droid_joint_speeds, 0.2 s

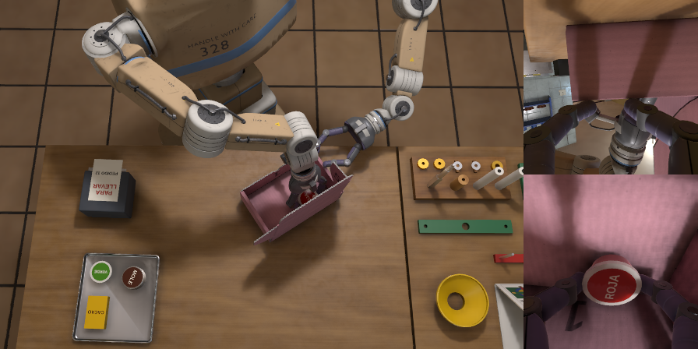R joints 98 -10 -117 64 -63 1 75, 492 -39 825, 28 1 -96, -3 100 0, 45, tips 0 -31 146, 0 31 146. L joints 71 36 -107 77 3 46 -29, 428 50 882, -5 -98 -20, 100 -5 1, 27, tips 0 22 145, 0 -22 146. Torso joints 456. Base. Camera 697 -339 2103, -25 18 -95, 57 82 0

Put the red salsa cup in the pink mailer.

[0.00, 0.01, 0.00, 0.01, 0.00, -0.01, 0.00, 0.76, 0.000, 0.000, 0.000, 0.000, 0.000, 0.000, 0.00, 0.00, 0.00, 0.00, 0.00, 0.00, 0.00, 0.79, 0.000, 0.000, 0.000, 0.000, 0.000, 0.000, 0.000, 0.000, 0.000, 0.00]
